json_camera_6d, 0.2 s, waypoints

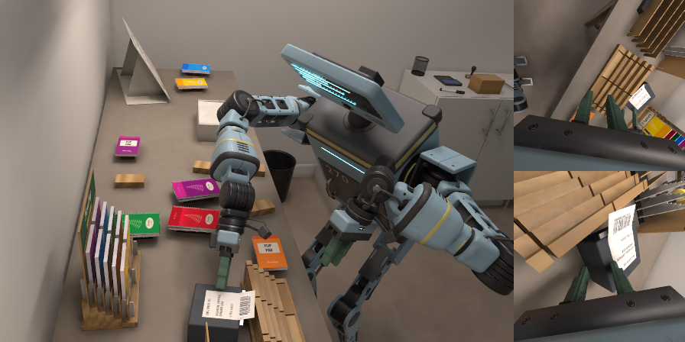R -83 265 1088, -16 97 -16, -3 -17 -99, 40. L 169 202 1046, -43 84 33, -75 -12 -65, 24. Base. Camera 882, 10 -84 -53
{"right": {"position": [-0.083, 0.265, 1.088], "rotation": [0.986, 0.156, -0.052, -0.025, -0.168, -0.986], "gripper": 0.040}, "left": {"position": [0.169, 0.202, 1.046], "rotation": [0.511, 0.527, -0.679, -0.747, -0.118, -0.654], "gripper": 0.024}, "base": [0.000, 0.000, 0.000]}

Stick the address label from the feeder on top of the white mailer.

{"right": {"position": [-0.106, 0.275, 1.091], "rotation": [0.986, 0.156, -0.052, -0.029, -0.146, -0.989], "gripper": 0.038}, "left": {"position": [0.065, 0.222, 1.013], "rotation": [0.295, 0.554, -0.778, -0.695, -0.435, -0.573], "gripper": 0.024}, "base": [0.000, 0.000, 0.001]}
